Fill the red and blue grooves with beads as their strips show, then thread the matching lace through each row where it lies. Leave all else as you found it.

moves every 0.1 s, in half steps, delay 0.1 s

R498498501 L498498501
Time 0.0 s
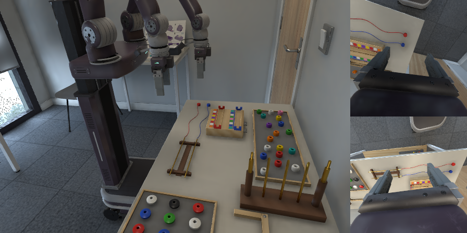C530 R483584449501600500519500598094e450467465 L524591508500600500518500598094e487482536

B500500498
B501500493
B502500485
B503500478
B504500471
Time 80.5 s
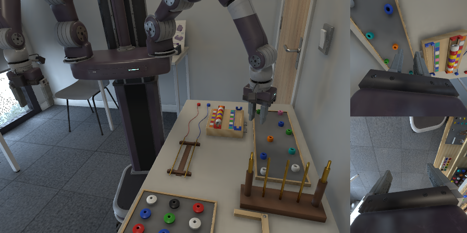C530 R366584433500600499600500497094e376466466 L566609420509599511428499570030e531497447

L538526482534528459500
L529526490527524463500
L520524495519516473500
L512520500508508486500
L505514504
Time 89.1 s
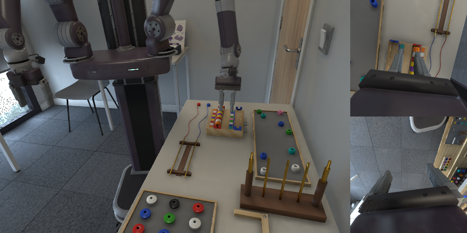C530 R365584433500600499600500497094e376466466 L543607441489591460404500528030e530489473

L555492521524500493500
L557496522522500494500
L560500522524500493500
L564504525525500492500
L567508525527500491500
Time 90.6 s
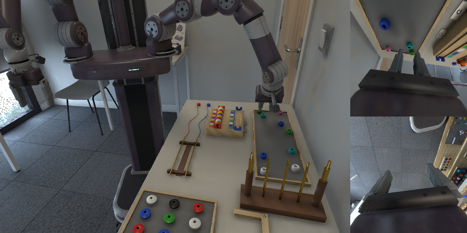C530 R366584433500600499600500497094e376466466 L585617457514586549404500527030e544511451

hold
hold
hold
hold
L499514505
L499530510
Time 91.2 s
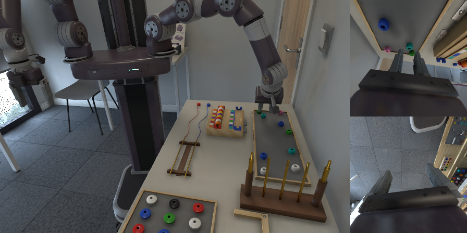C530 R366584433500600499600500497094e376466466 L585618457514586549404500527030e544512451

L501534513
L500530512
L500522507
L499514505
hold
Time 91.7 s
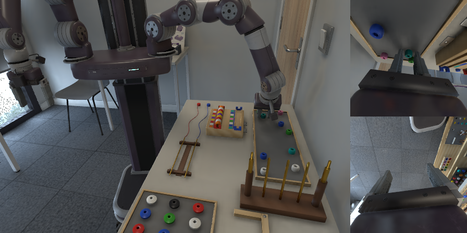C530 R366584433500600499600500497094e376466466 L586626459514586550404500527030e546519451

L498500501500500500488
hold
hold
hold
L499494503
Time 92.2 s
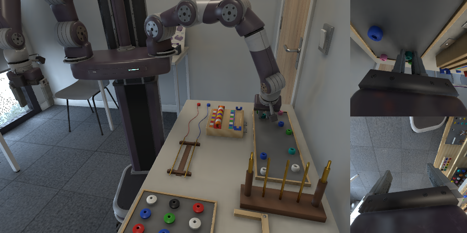C530 R366584433500600499600500497094e376466466 L586627459514586550404500527021e546520451

L497484502496500500500
L494474501489500502500
L486464504474500507500
L479458503457500514500
L473458505451500515500
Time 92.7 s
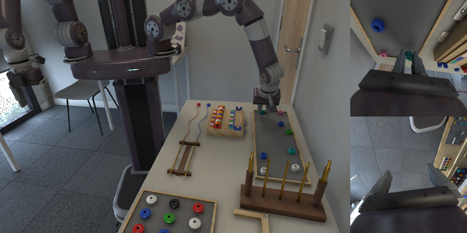C530 R366584433500600500600500497094e376466466 L584622459511592537404500527021e546512455

L470462504453500514500
L467468503459498513500
L464472503462498511500
L463476504467500511500
L464480505470500509500
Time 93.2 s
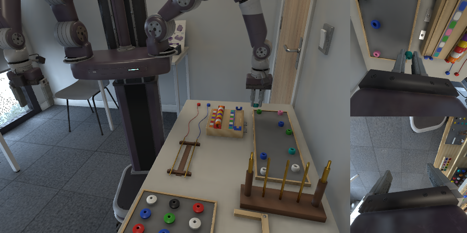C530 R366584433500600499600500497094e376466466 L576613460500600499404500527021e546495470

L464484505473500509500
L463486504473500509500
L464490503468500510500
L467492503466500509500
L467496503456500512500
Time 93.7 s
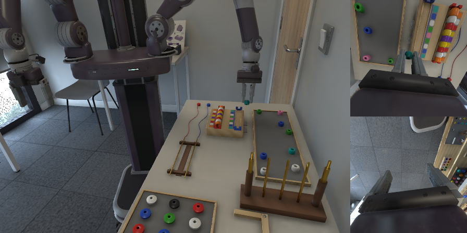C530 R366584433500600499600500497094e376466466 L567610461492596472404500527021e545490481

L469500502448500515500
L475504501446500516500
L482506501452500513500
L488520503467500508500
L492530502484500505500
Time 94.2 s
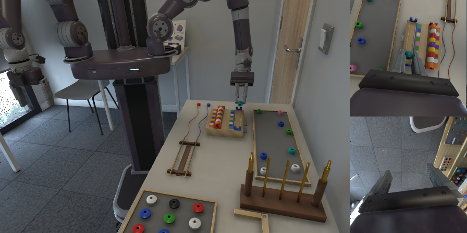C530 R366583433500600499600500497094e376466466 L560611462482574435404500527021e550501498

L494532501
L497526502
L497516502
L498508501
hold
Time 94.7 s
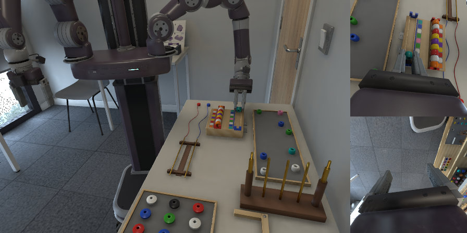C530 R366584433500600499600500497094e376466466 L560618462481571432404500527021e553511501

L498500501
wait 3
L497498499500500500509
hold
hold
L498498501
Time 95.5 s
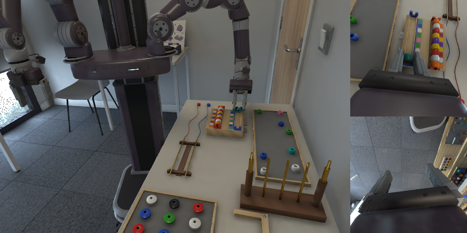C530 R366584433500600499600500497094e376466466 L560619462481571432404500527030e554511501

L500490500
L502476499503500498500
L506464494516504495500
L512458488533510489500
L524458481546514484500
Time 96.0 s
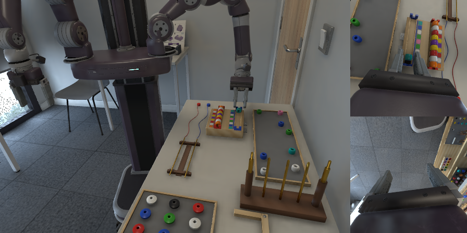C530 R366583433500600499600500497094e376466466 L561614462481574436404500528030e552505498

L537460473551514484500
L545470466548514483500
L551480465541512483500
L553490464536510483500
L556498462536510483500
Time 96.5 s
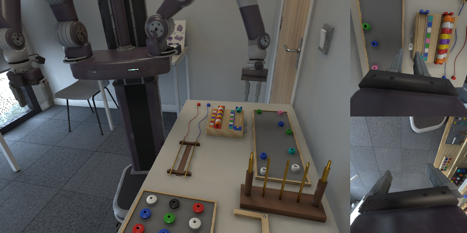C530 R366584433500600499600500497094e376466466 L571606454489596475408500540030e545490478

L556506462538512482500
L557512463540512478500
L557520466546514472500
L554528470553516468500
L547530477549514466500
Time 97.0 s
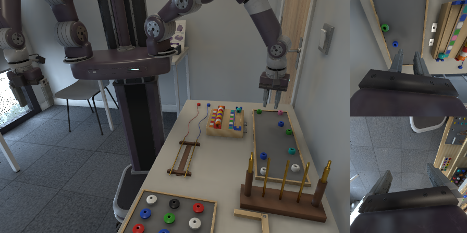C530 R366584433500600499600500497094e376466466 L587608443507599512414499550030e543499459

L535530484542512468500
L522530494531510477500
L511526503
L504518507505500497500
L500510507502500499500
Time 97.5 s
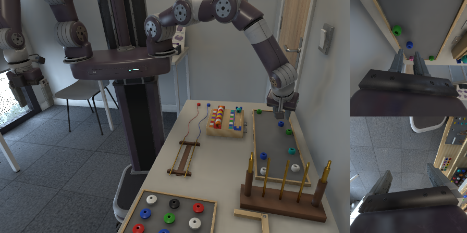C530 R366584433500600499600500497094e376466466 L596616438530586541419500559030e541516445

L498504504
hold
hold
hold
hold
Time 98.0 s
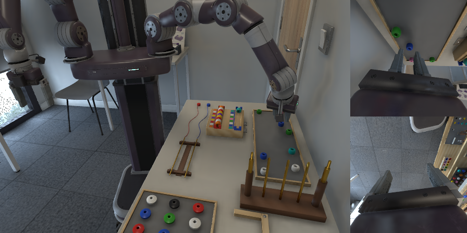C530 R366584433500600499600500497094e376466466 L596618439530586542419500559030e542518445

hold
hold
L498496504
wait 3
L500512507
L503528512
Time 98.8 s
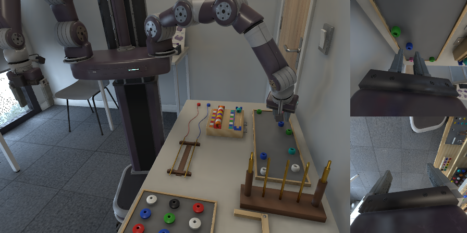C530 R366584433500600499600500497094e376466466 L596618439530586542419500559030e542518445

L505534513
L504530511
L501522509
L500512504
L499504503
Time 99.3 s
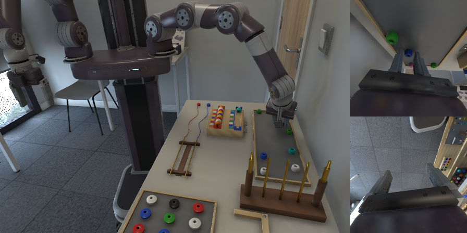C530 R366584433500600499600500497094e376466466 L597626442530586542419500559030e543525446

L499500503500500500488
hold
hold
hold
L498494501
L495482503495498503500
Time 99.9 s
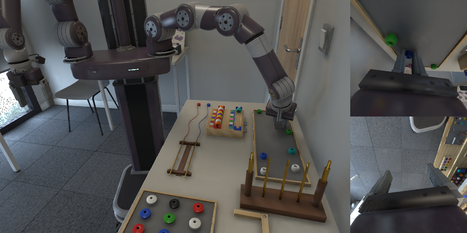C530 R366584433500600499600500497094e376466466 L597627442530586542419500559021e544526446

L490466506486496508500
L477458512474492518500
L464458514462488525500
L453460519456486528500
L445462521455486529500
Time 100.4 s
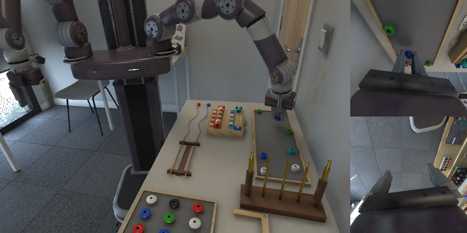C530 R366584433500600499600500497094e376466466 L593619443518595527416500554021e545512452

L441466522455486527500
L437470524458486523500
L436476525461488521500
L437480524463488520500
L439486523462490518500
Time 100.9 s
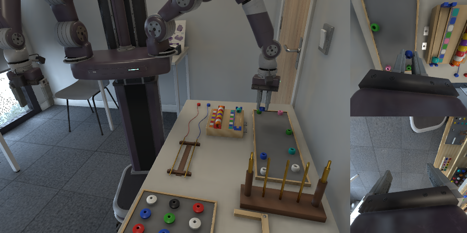C530 R366584433500600499600500497094e376466466 L578611449495599489410501544021e546496469

L439490523462490518500
L440496524457488519500
L445500521451486520500
L460502515449486516500
L471508510453486514500
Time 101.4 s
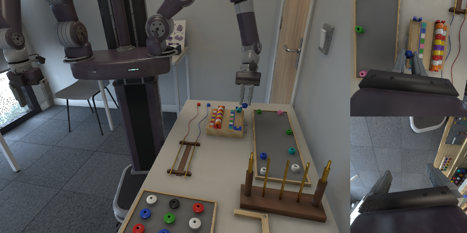C530 R366584433500600499600500497094e376466466 L562610455483586452406500533021e548496487

L481520507468492510500
L489530504
L495530503498498501500
L497526502
L498516501500500500500
